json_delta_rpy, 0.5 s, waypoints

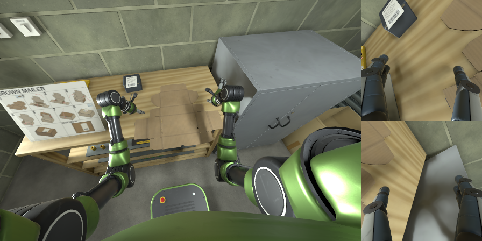R 633 -319 148, 87 -26 -42, 24 -52 82, 126, tips 0 -77 145, 12 74 147, -12 74 147. L 661 199 76, 69 7 -72, -46 -73 -51, 126, tips 0 76 145, 12 -74 147, -12 -74 147. Base. Head -10 57. Camera 103 -12 694, 54 -9 -84, -17 -99 0

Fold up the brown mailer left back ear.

{"right": {"position": {"x": -42.9, "y": 108.9, "z": -6.0}, "rotation": {"roll": 18.3, "pitch": 1.6, "yaw": 6.8}, "thumb": {"thumb_x": 0.0, "thumb_y": 1.6, "thumb_z": 0.5}, "index": {"index_x": 0.0, "index_y": -0.1, "index_z": 0.0}, "middle": {"middle_x": 0.0, "middle_y": -0.1, "middle_z": 0.0}}, "left": {"position": {"x": 43.2, "y": -18.6, "z": -0.6}, "rotation": {"roll": -6.5, "pitch": -7.3, "yaw": -21.0}, "thumb": {"thumb_x": 0.0, "thumb_y": -0.7, "thumb_z": 0.2}}, "base": {"forward": 0.1, "left": 0.1, "turn_left": 0.0}}
